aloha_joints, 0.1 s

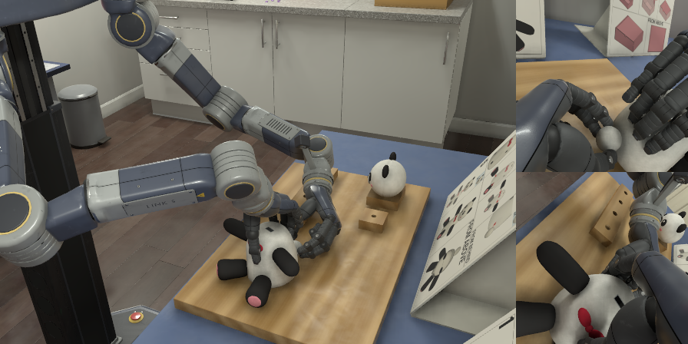R joints 29 64 -73 70 89 -74 -59, 531 -57 97, 4 -2 -100, -1 100 -2, 77, tips 16 8 124, 21 100 125, 4 100 125, -12 94 122, -28 103 103. L joints 29 42 -59 55 103 -54 -13, 564 9 55, -31 -81 -49, -93 36 0, 20, tips 13 -28 124, 24 -65 125, 5 -62 125, -10 -43 56, -22 -42 51. Torso joints 586. Base. Camera 860 -716 654, -40 78 -48, 90 44 -4
[0.508, 0.728, -1.035, 0.953, 1.805, -0.936, -0.225, 0.21, 0.013, -0.028, 0.124, 0.024, -0.065, 0.125, 0.005, -0.062, 0.125, -0.010, -0.043, 0.056, -0.022, -0.042, 0.051, 0.499, 1.112, -1.266, 1.214, 1.545, -1.289, -1.031, 0.81, 0.016, 0.008, 0.124, 0.021, 0.100, 0.125, 0.004, 0.100, 0.125, -0.012, 0.094, 0.122, -0.028, 0.103, 0.103, 0.586, 0.000, 0.000, 0.000]

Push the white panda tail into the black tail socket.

[0.510, 0.738, -1.059, 0.946, 1.838, -0.935, -0.236, 0.06, 0.019, -0.055, 0.114, 0.021, -0.049, 0.120, 0.006, -0.050, 0.120, -0.011, -0.042, 0.056, -0.022, -0.042, 0.051, 0.496, 1.105, -1.269, 1.206, 1.543, -1.282, -1.036, 0.65, 0.016, 0.042, 0.118, 0.020, 0.082, 0.127, 0.004, 0.092, 0.125, -0.011, 0.090, 0.122, -0.028, 0.104, 0.103, 0.585, 0.000, 0.000, 0.000]
